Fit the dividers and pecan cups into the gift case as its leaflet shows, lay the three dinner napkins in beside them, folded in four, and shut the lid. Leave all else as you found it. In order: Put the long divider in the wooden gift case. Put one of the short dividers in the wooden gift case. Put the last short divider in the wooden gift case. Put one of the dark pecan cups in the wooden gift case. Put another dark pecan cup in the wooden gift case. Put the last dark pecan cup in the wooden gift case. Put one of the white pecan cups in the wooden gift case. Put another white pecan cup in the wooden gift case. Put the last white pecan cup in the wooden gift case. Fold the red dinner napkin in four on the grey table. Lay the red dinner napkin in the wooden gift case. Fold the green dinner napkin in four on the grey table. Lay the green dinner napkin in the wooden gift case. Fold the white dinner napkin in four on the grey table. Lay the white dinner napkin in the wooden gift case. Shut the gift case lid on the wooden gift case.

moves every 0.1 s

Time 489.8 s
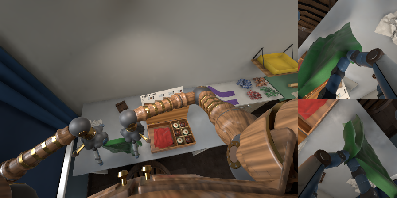C556 R473689305500600500402500482000t500491679i616500677m500510679r384500677e569628342 L422689296500600500402500482000t500512679i615500677m500493679r385500677e342625229

hold
hold
hold
hold
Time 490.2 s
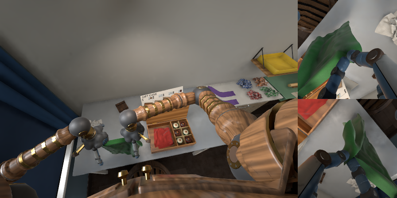C556 R473689305500600500402500482000t500491679i616500677m500510679r384500677e569628342 L422689296500600500402500482000t500512679i615500677m500493679r385500677e342625229

hold
hold
hold
hold
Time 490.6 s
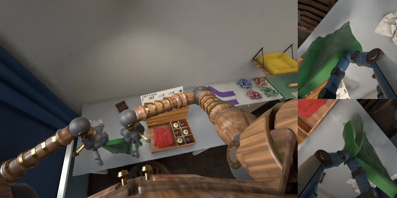C556 R473689305500600500402500482000t500491679i616500677m500510679r384500677e569628342 L422689296500600500402500482000t500512679i615500677m500493679r385500677e342625229

hold
hold
hold
hold
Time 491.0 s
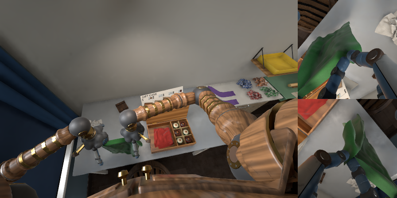C556 R473689305500600500402500482000t500491679i616500677m500510679r384500677e569628342 L422689296500600500402500482000t500512679i615500677m500493679r385500677e342625229

hold
hold
hold
hold
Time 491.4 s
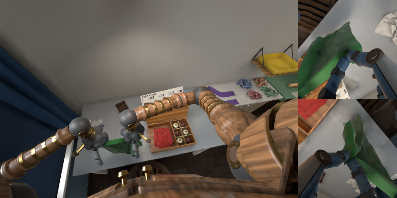C556 R473689305500600500402500482000t500491679i616500677m500510679r384500677e569628342 L422689296500600500402500482000t500512679i615500677m500493679r385500677e342625229

hold
hold
hold
hold
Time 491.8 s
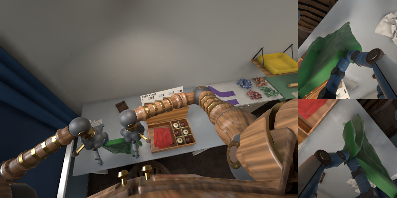C556 R473689305500600500402500482000t500491679i616500677m500510679r384500677e569628342 L422689296500600500402500482000t500512679i615500677m500493679r385500677e342625229

hold
hold
hold
hold
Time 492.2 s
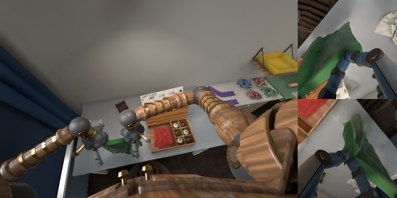C556 R473689305500600500402500482000t500491679i616500677m500510679r384500677e569628342 L422689296500600500402500482000t500512679i615500677m500493679r385500677e342625229

hold
hold
hold
hold
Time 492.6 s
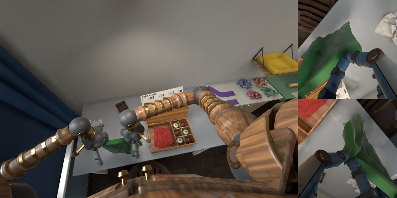C556 R473689305500600500402500482000t500491679i616500677m500510679r384500677e569628342 L422689296500600500402500482000t500512679i615500677m500493679r385500677e342625229

hold
hold
hold
hold
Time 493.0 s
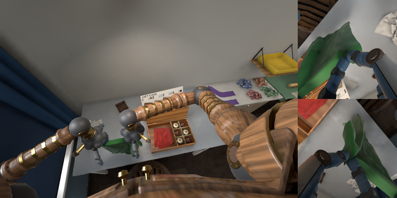C556 R473689305500600500402500482000t500491679i616500677m500510679r384500677e569628342 L422689296500600500402500482000t500512679i615500677m500493680r385500677e342625229

hold
hold
hold
hold
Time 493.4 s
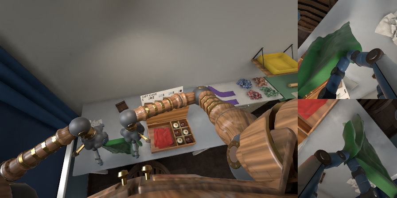C556 R473689305500600500402500482000t500491679i616500677m500510679r384500677e569628342 L422689296500600500402500482000t500512679i615500677m500493680r385500677e342625229

hold
hold
hold
hold
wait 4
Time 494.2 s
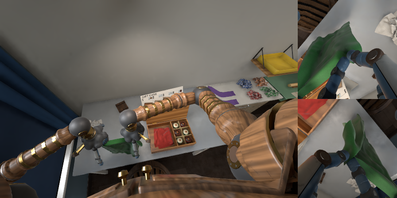C556 R473689305500600500402500482000t500491679i616500677m500510679r384500677e569628342 L422689296500600500402500482000t500512679i615500677m500492680r385500677e342625229

hold
hold
hold
hold
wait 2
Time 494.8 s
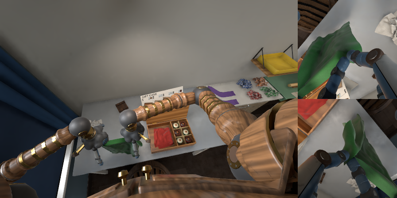C556 R473689305500600500402500482000t500491679i616500677m500510679r384500677e569628342 L422689296500600500402500482000t500512679i615500677m500492680r385500677e342625229

hold
hold
hold
hold
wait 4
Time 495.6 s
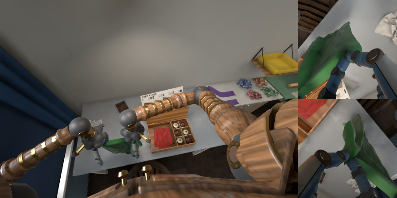C556 R473689305500600500402500482000t500491679i616500677m500510679r384500677e569628342 L422689296500600500402500482000t500512679i615500677m500492680r385500677e342625229

hold
hold
hold
hold
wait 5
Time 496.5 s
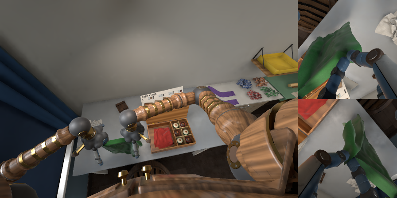C556 R473689305500600500402500482000t500491679i616500677m500510679r384500677e569628342 L422689296500600500402500482000t500512679i615500677m500492680r385500677e342625229

hold
hold
hold
hold
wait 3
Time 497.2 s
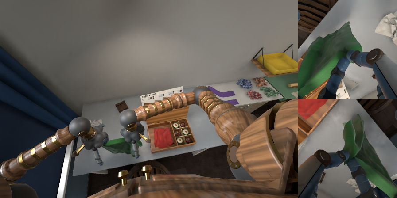C556 R473689305500600500402500482000t500491679i616500677m500510679r384500677e569628342 L422689296500600500402500482000t500512679i615500677m500492680r385500677e342625229

hold
R501499501 L500500501
R501499503501500500500 L500500502501500500500
R500499505503500501500e499494505 L499499505503500501500
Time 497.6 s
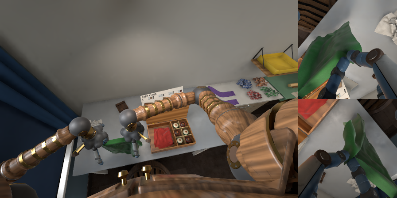C556 R473689305500600501402500482000t500491679i616500677m500510679r384500677e569628342 L422689296500600501402500482000t500512679i615500677m500492680r385500677e342625229

R500499507505500501500 L498498507505500502500
R499499510506500501500 L498499510506500501500
R498499513507500501500 L498499513507500501500
R498499515509500501500 L497499515509500502500
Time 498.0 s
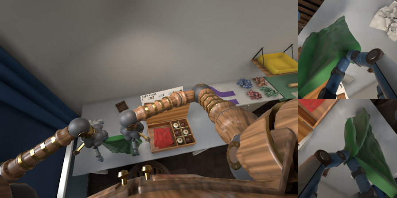C556 R472688310499600509402500482000t500491679i616500677m500510679r384500677e568626344 L421689301499600509402500482000t500512679i615500677m500492680r385500677e342624229

R498499516510500502500 L496499516510500502500e501500494
R498499516510500502500 L496499516510500502500
R498499516510500502500 L497499516510500502500
R498499517510500502500 L496498517510500503500
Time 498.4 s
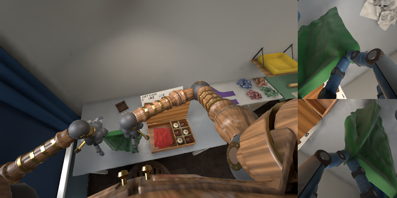C556 R470688318496597523402500482000t500491679i616500677m500510679r384500677e566623347 L419689309496597523402501482000t500512679i615500677m499492680r385500677e342624226

R498499517509500502500 L496499517510500503500
R498499517509500501500 L497499517510500502500
R497499517510500501500 L496499517510500502500
R497499517510500502500 L496499516510500502500
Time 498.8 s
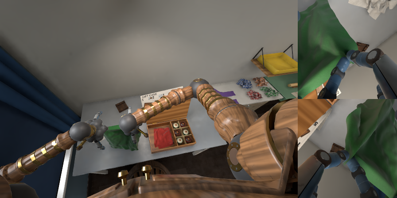C556 R468688326494593537402501482000t500491679i616500677m500510679r384500677e564620348 L417688317493593537402500482000t500512679i615500677m499492680r385500677e342624225

R498499517510500502500 L496499516510500502500
R498499517510500502500 L496499517510500502500e504504493
R498500517510500502500 L496499517510500502500
R498500517510501502500 L496499516510500502500
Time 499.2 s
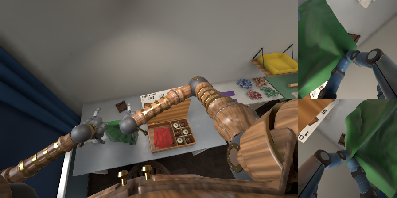C556 R466688334491587548402500482000t500491679i616500677m500510679r384500677e563618350 L416688324492587548402500482000t500512679i615500677m499492680r385500677e343625222

R498499517510501502500 L496499517510500502500
R498499517510500501500e493492506 L496500517510500502500
R497499517510500501500 L496500516510499502500
R497499517510500502500 L496499517510499502500
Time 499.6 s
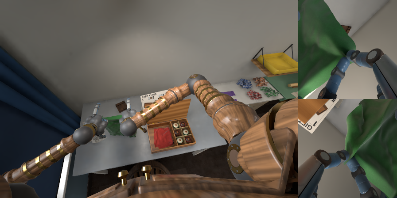C556 R465688342490579560402501482000t500492679i616500677m500510679r384500677e560616352 L414688333490579560402500483000t500512679i615500677m499492680r385500677e345627220

R498499517509500502500 L496499517510500502500
R499500516509500502500 L497499515509500502500
R499500514508500501500 L497499514508500502500
R499499512507500501500 L497500511507500502500
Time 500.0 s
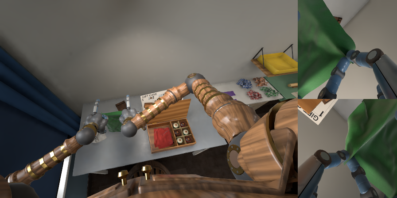C556 R463688350488569571402500482000t500492679i616500677m500510679r384500677e558614352 L412688341487569571402500482000t500512679i615500677m499492680r385500677e346630219

R499499509506500501500 L498500508506500502500e499499503
R500499506504500501500 L498499506504500501500e495494509
R501500504 L499499504503500500500e494493510
R502500502501500500500 Le496496507
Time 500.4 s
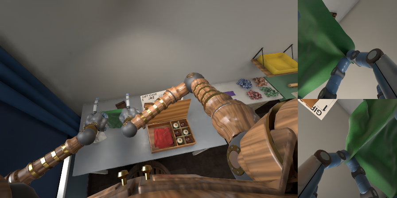C556 R462688354487565575402500482000t500492679i616500677m500510679r384500677e557614353 L411688344487565575402500483000t500511679i615500677m499492680r385500677e345628221

R502499500
hold
L500499499500499501500
hold
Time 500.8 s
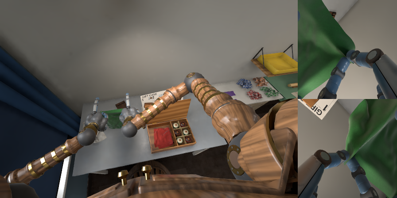C556 R462687354486565575402500482000t500492679i616500677m500510679r384500677e557614353 L411687344487564575402500482000t500511679i615500677m499492680r385500677e345628221

hold
hold
hold
hold
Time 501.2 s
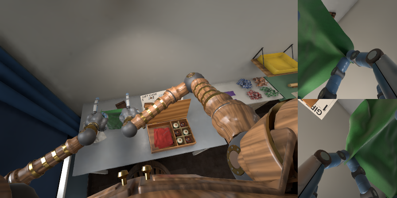C556 R462687354486565575402500482000t500492679i616500677m500510679r384500677e557614353 L411687344486564575402500482000t500511679i615500677m499492680r385500677e345628221

hold
hold
hold
hold
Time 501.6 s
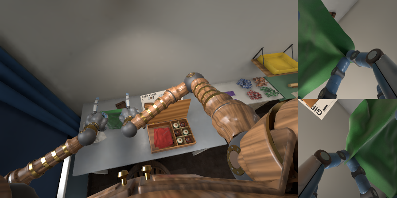C556 R462687354486565575402500482000t500492679i616500677m500510679r384500677e557614353 L411687344486564575402500482000t500511679i615500677m499492680r385500677e345628221

hold
hold
hold
hold
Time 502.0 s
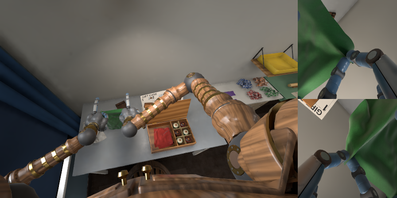C556 R462687354486565575402500482000t500492679i616500677m500510679r384500677e557614353 L411687344486564575402500482000t500511679i615500677m499492680r385500677e345628221

hold
hold
hold
hold
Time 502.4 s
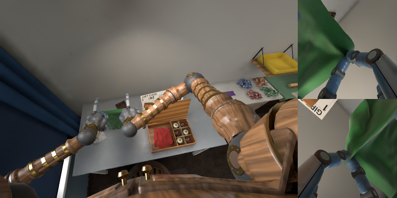C556 R462687354486565575402500482000t500492679i616500677m500510679r384500677e557614353 L411687344486564575402500482000t500511679i615500677m499492680r385500677e345628221

hold
hold
hold
hold
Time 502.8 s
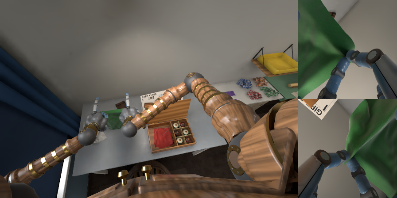C556 R462687354486565575402500482000t500492679i616500677m500510679r384500677e557614353 L411687344486564575402500482000t500511679i615500677m499492680r385500677e345628221

hold
hold
hold
hold
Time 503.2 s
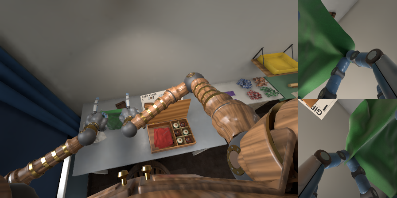C556 R462687354486565575402500482000t500492679i616500677m500510679r384500677e557614353 L411687344486564575402500482000t500511679i615500677m499492680r385500677e345628221

hold
hold
hold
hold
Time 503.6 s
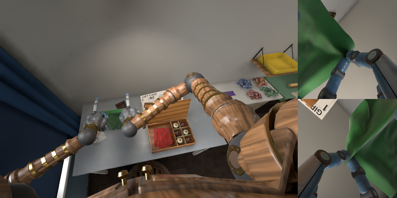C556 R462687354486565575402500482000t500492679i616500677m500510679r384500677e557614353 L411687344486564575402500482000t500511679i615500677m499492680r385500677e345628221

hold
hold
hold
hold
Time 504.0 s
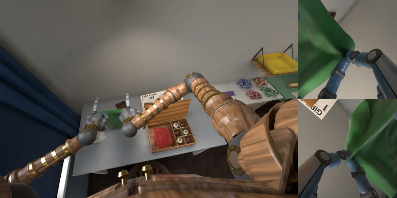C556 R462687354486565575402500482000t500492679i616500677m500510679r384500677e557614353 L411687344486564575402500482000t500510678i615500677m499491680r385500677e345628221

hold
hold
hold
hold
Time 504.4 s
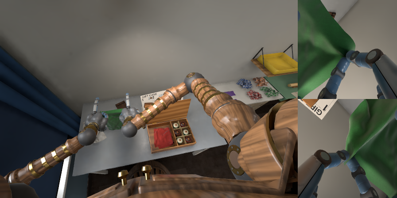C556 R462687354486565575402500482000t500492679i616500677m500510679r384500677e557614353 L411687344486564575402500482000t500510678i615500677m498491680r385500677e345628221

R502501499 L500500499
R502503499 L500502499
R502505499 L501505498499500500500
R502508498499501500500 L501508498
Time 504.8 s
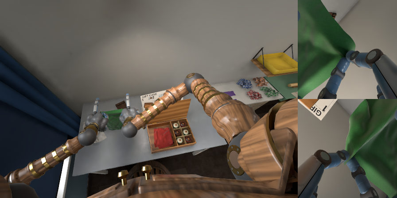C556 R462689354486564575402500482000t500492679i616500677m500510679r384500677e557614352 L411689344487565575402500482000t500510678i615500677m498491680r385500677e345628221

R502511497498501500500 L500512497498500500500
R502514495497500499500e499503498 L500514495497500500500
R503516494496500499500e500503498 L501515494496500500500
R504516493495500499500 L502516492495500499500
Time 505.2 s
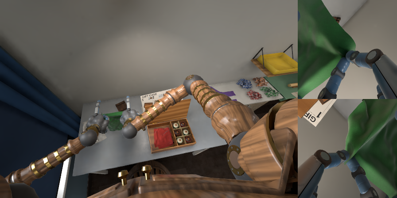C556 R462695352487568572402500482000t500492679i616500677m500510679r384500677e556617351 L411695343487568572402500483000t500510678i615500677m498491680r385500677e345629222

R504515491493500499500 L502516490493499499500
R504515489493500499500 L502515489493499499500
R504514488493500499500 L502514488493500499500
R504513487492500498500 L502513487492500499500
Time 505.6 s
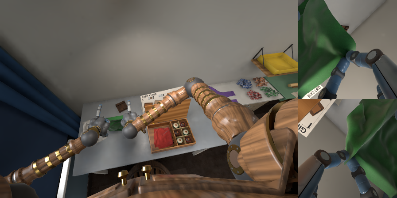C556 R463702347488575565402500482000t500492679i616500677m500510679r384500677e558620349 L412702338488575565402500482000t500510678i615500677m498491680r385500677e345628223

R504513487492500498500 L502513487492500499500
R504513487492501499500 L503513486492500499500
R504513486492501499500 L503512485492500499500
R505512486493500498500e502503498 L503512486492500499500e499500504
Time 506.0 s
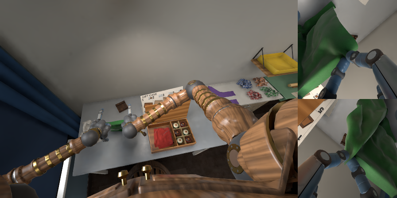C556 R464708341490582556402500483000t500492679i616500677m500510679r384500677e560623347 L413708332490582556402500482000t500510678i615500677m498491680r385500677e344627225

R505512485493500498500e502502499 L503512486492500499500
R504512485492500499500 L502512485492500499500
R504512485492500499500 L502512485492500499500
R505512486492500498500 L503512486492500499500
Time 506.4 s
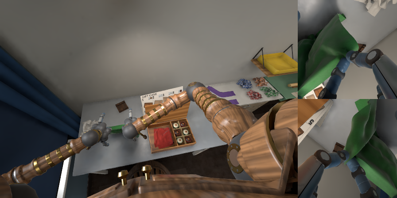C556 R465714334492588546402500482000t500492679i616500677m500510679r384500677e561625346 L414714325492588546402501482000t500510678i615500677m498491680r385500677e344627227

R505512486492500498500 L503512486492500499500
R504512486493500499500 L502512485492500499500
R504512485493500499500 L502512485493500500500
R504512485493500498500 L503512485493500500500
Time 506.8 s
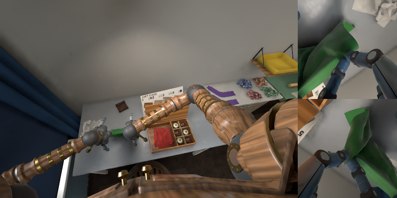C556 R466720328494593536402500482000t500492679i616500677m500510679r384500677e562628344 L416720319494593537402500482000t500510678i615500677m498491680r385500677e343626229

R505511485493500499500 L503512485493500499500
R505511485493500499500 L503511485493500499500
R505512485494500499500 L503511484494500499500
R504512485494501499500 L502511484494500499500
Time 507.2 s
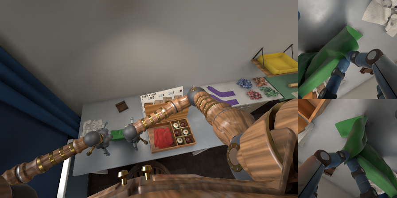C556 R468725321495596527402500482000t500491679i616500677m500510679r384500677e563630341 L417725312496596528402500482000t500510678i615500677m498491680r385500677e343626230

R504511485494501499500 L502511484494500500500e502503500
R505511484494500499500 L503511484494500500500
R505511484494500499500e499503497 L503511484494500499500
R504511485495500499500 L503511484494500499500
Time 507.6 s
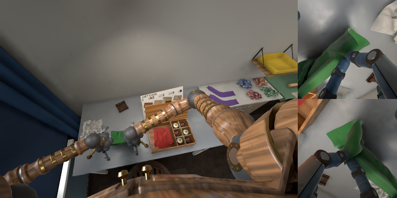C556 R469731314497598519402500483000t500492679i616500677m500510679r384500677e564633339 L418731305497598519402500482000t500510678i615500677m498491680r385500677e344627230

R504511485495500499500 L502511485494500500500
R504511484494500499500 L503511485494500499500
R505510485494500498500 L503510485494500499500
R505509487495500499500 L503509486495500500500
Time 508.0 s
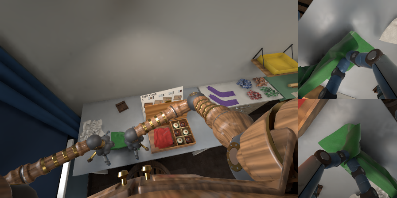C556 R470736307499599511402501483000t500492679i616500677m500510679r384500677e564636337 L419736298499599511402500482000t500510678i615500677m497491680r385500677e344628231

R503508489496500499500 L502508489496500500500
R503506492497500499500 L502506491496500500500
R503504494498500500500 L501504494
R503503496 L501502496499500500500
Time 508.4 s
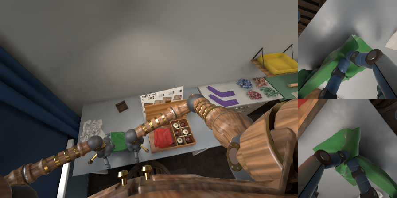C556 R471738304499600506402500483000t500492679i616500677m500510679r384500677e564637336 L420738295499600506402500482000t500510678i615500677m497491680r385500677e345629231

R502501498499500500500
hold
hold
hold
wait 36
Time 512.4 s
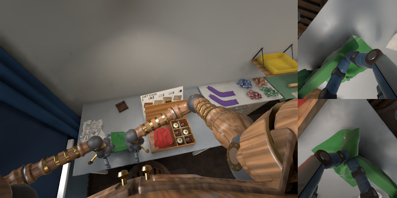C556 R471739303499600505402500482000t500491679i616500677m500510679r384500677e564637335 L420739294499600505402500482000t500510678i615500677m497491680r385500677e345628231

R502500501 L500500501
R501500502 L499500502
R501500504 L499500505499500500500
R500501507499501499500 L499500508
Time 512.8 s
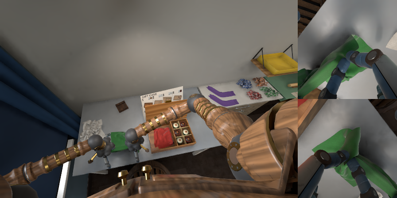C556 R471739305499600505402500483000t500491679i616500677m500510679r384500677e564637336 L420739296500600505402500482000t500510678i615500677m497491680r385500677e345629233

R499502510 L498501511499501500500
R499501511499501500500 L497502512e502503510
R499501513499501500500 L497502515499501501500e503504511
R499502515499501500500 L497501515498501501500
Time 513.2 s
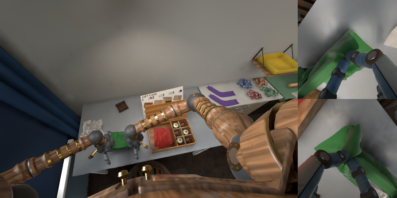C556 R470740310500600503401500484000t500491679i616500677m500510679r384500677e564636336 L419740302500600503401500484000t500510678i615500677m497491680r385500677e346630236

R499503515499501500500 L497501516499501500500
R499503515499501500500 L497503516499501500500
R498503514498501500500 L497504515499501500500
R499505514 L497504515499501500500
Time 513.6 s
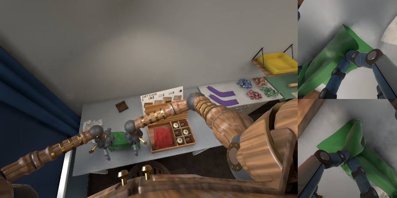C556 R468742316500600500401500485000t500491679i616500677m500510679r384500677e564636337 L417742308500600500401500485000t500510678i615500677m497491680r385500677e347630242

R499505514500501500500 L497505515
R499506513500502500500 L498505515500501500500
R499507512e498498502 L498507514
R499508512500501501500e498498502 L497508514501501499500
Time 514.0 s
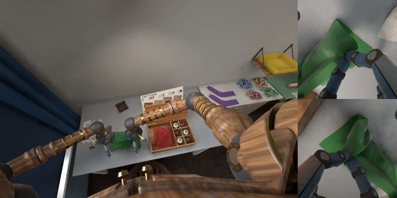C556 R467745322500600500401500487000t500491679i616500677m500510679r384500677e563635337 L416745315501600500401501487000t500510678i615500677m497491680r385500677e348631247

R499508512 L497508513501502499500
R499509512500501501500 L497508513
R499509512501502501500 L497509513500501500500
R499509511501502501500 L497509513
